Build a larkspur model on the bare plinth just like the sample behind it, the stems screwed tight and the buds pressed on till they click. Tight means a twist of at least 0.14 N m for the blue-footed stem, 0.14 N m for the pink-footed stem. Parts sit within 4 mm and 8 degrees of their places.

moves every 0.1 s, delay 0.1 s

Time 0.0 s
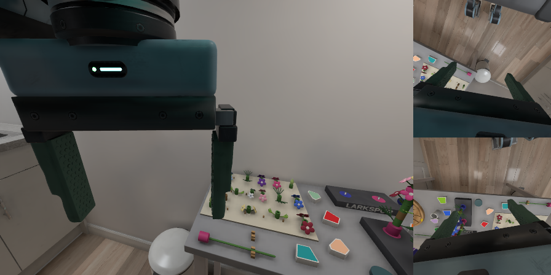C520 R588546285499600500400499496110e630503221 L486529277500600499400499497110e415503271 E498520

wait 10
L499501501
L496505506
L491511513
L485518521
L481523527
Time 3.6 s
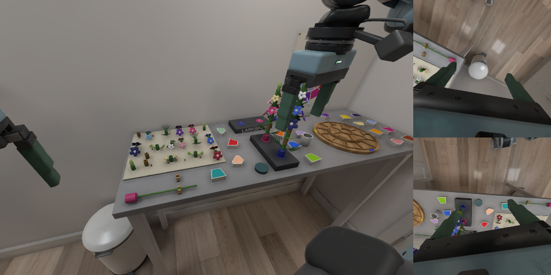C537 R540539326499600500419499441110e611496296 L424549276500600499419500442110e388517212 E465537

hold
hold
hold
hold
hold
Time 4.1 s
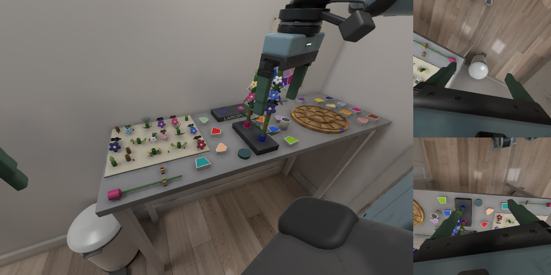C538 R535539328499600500422499438110e608496301 L422548273500600499421500439110e388516208 E462538

R500499500 L500499500
R500494500e500493498 L500494500e500502503
R500487499e501485497 L501487500e500502506
R500481499e501478496 L501481500e501497506
R501476500e500475495 L500476500e503492505
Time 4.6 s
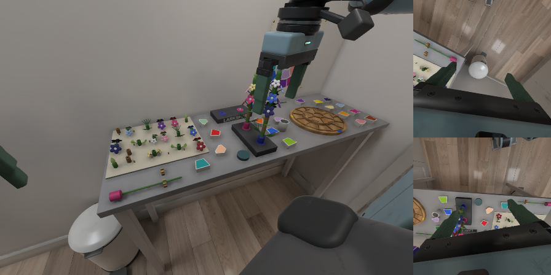C538 R534539329499600500422499438110e607495301 L422548274500600499421500439110e388521211 E462538

R501473500e499475495 L500473500501500501500e504489505
R500476500500500500500e499477496 L500476500e503487504
R500479500e500478497 L500479500500500500500e503486502
R500479500e500478497 L500479500e503484501
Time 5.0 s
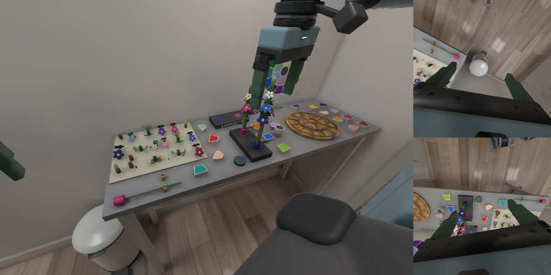C538 R533537330499600500422499438110e605494301 L420546276500600500421500439110e388524214 E462538

R500479500e500478497 L500479500e503481500
R500480500e500478497 L500480500e503480499
R500481500e500479497 L500481500e503481499
R500482500e500480498 L500481500e503481499
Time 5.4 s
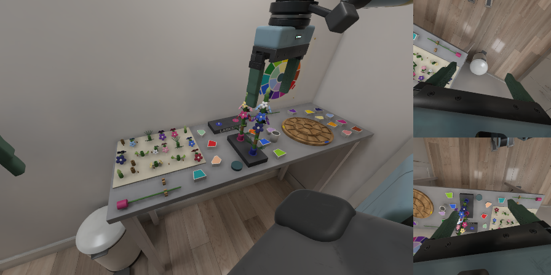C538 R532537332499600500422499438110e603494302 L419546277500600500421500439110e387526216 E462538

R500481500e500479498 L500481500e503481499
R500479501e500477498 L500480500e503480499
R499482501e500477498 L499483500e503480498
R499489501e500481500 L499489501e502484498
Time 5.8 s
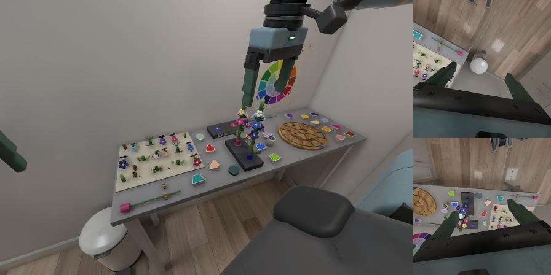C538 R530538335499600500422499438110e601493303 L417547280500600500421500439110e387526218 E462538

L499498501499500500500
hold
hold
hold
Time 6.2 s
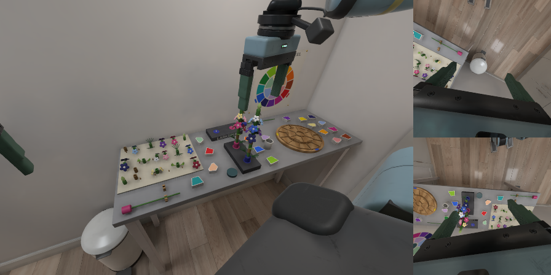C538 R529540336499600500422500438110e601494304 L416550281500600499421499439110e387527218 E462538

hold
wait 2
R501499501
R501499502501499501500
R502499503502498503500
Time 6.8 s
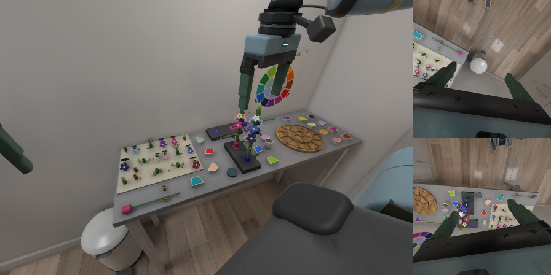C538 R529540336499600500422500438110e601494304 L416550281500600499421499439110e387527218 E462538

R503499505503497503500e508504497
R504499506503497504500e508503496
R504498507504497504500e510505496
R505499508505496505500e512508496
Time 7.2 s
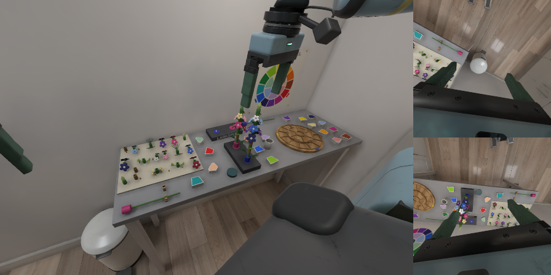C538 R531540338493600505425498434110e605496303 L416550281500600499421499439110e387527218 E462538

R505498509506494506500e513509495
R505498510506494506500e514511496
R504497510507493506500e514513497
R504497511508492507500e515515496
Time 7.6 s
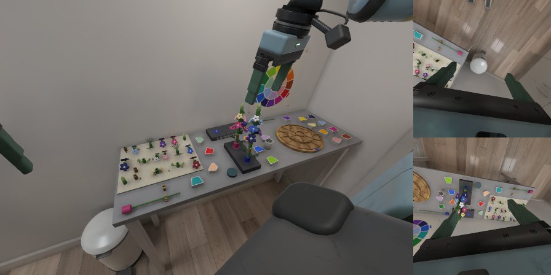C538 R533539342486598511429498429110e609500302 L416550281500600499421499439110e386527218 E462538

R504497512510492508500e516516495
R502497512511491508500e516519497
R501497512511490507500e514520499
R499496512512489507500e513521499
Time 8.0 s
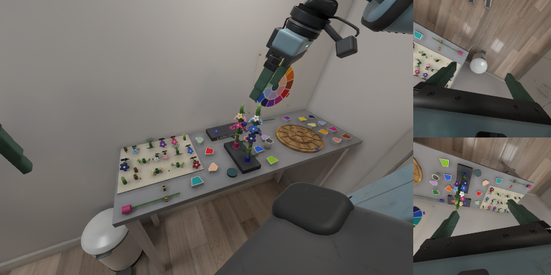C538 R534537348471593524441502420110e617509300 L416550281500600499421499439110e386527218 E462538

R497495512513488508500e513523500
R495494511515487508500e512525501
R493492511516486507500e509525503
R490491510517486507500e507527505
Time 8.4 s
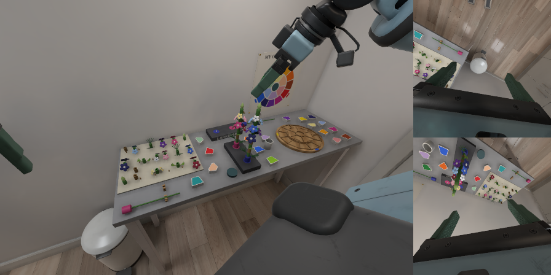C538 R533535353455582535456514411110e622520301 L416550281500600499421499439110e386527218 E462538

R486489509518485507500e505527507
R483486507520484507500e502527509
R480483505522484506500e499528512
R476479504526484506500e497527513
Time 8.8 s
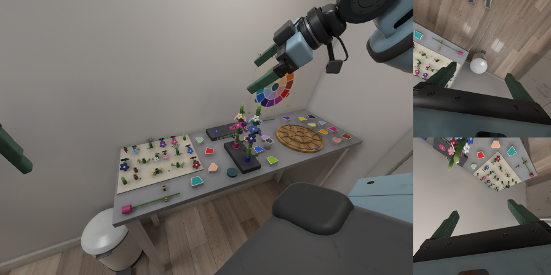C538 R527529356438565544474536410110e623532305 L416550281500600499421499439110e386527218 E462538

R472473505533484506500e493525515
R469465504539485505500
R468459501542488506500e487518517
R471455500538492509500e488513514
